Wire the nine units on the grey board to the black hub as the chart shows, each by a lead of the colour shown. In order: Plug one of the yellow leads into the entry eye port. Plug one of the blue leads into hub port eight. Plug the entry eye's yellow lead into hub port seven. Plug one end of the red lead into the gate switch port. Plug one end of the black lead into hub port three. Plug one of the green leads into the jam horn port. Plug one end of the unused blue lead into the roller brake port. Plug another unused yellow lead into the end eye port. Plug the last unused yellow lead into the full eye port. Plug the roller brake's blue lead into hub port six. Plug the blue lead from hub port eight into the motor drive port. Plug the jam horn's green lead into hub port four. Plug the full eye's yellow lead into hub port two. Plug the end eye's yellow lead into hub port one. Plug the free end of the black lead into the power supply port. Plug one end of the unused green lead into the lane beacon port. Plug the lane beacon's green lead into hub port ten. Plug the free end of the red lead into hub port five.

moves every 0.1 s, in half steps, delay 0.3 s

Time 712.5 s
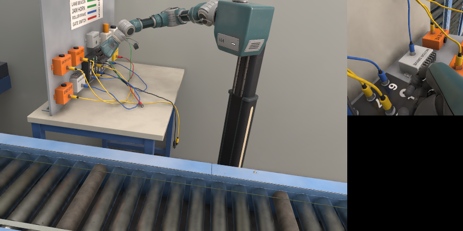C525 R413617652431566529489531405009t517530606i518564608m506544574r490540564l479539559e508563712

R494542511e486488495
R493532510e485486493
R492518507e491492496
R498512503500500500500e495500496
R502504501e497500498
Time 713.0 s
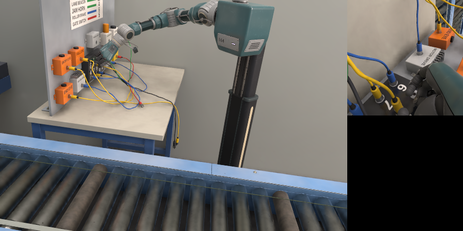C525 R411625654431566530489531405010t517529606i518565607m506544574r490540566l479539560e507562712

Re496494499
hold
hold
Rt500502500i500498500
Rt500505500i500495500
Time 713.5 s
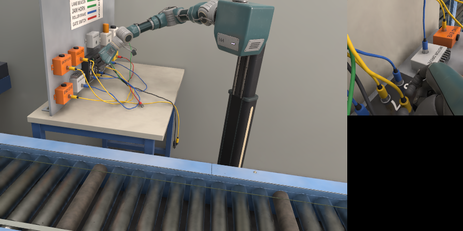C525 R410627655431566530489531406010t517529606i518565607m506544574r490540566l479539560e506561711

R504498501
Rt500501500i500495500
Rt500497500i500495500
Rt500498500i500499500
Rt501511494i502490494m500500499r500500499l500500499
